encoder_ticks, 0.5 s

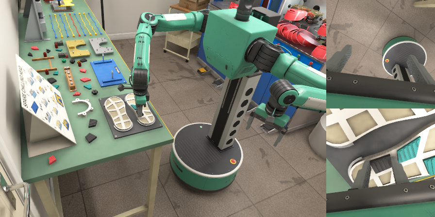R joints 94 4 -112 69 102 -71 80, 654 48 901, 0 0 -100, -31 -95 0, 40. L joints 104 103 -91 125 -86 102 -141, 346 528 1053, 0 0 -100, 29 -96 0, 110. Torso joints 646. Base. Camera 1073 884 1700, -43 -64 -63, -87 49 9
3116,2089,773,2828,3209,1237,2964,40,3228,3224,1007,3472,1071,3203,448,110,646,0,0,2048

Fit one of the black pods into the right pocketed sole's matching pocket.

3110,2086,771,2823,3206,1239,2963,28,3227,3223,1007,3471,1071,3203,448,110,646,0,0,2048
